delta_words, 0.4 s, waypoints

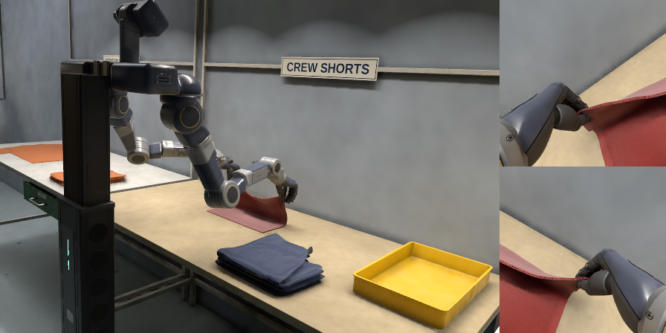R 172 489 1734, 5 96 28, 67 -24 70, 0, tips 14 41 125, 21 54 127, 3 52 126, -13 47 122, -28 48 109. L -44 490 1949, 16 97 18, -67 24 -70, 0, tips 16 -38 125, 23 -51 126, 4 -49 125, -12 -47 122, -27 -49 110. Base. Camera 612, 1 20 98, 100 -6 0

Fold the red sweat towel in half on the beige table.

R left 17 down 19 near 19 tipaway 4 tipright 5t506539479i497476489m501488494l500500500 L left 16 down 18 near 17 tipaway 4 tipright 4t504461479i495523488m501509495r500500500l499499500 B499500500
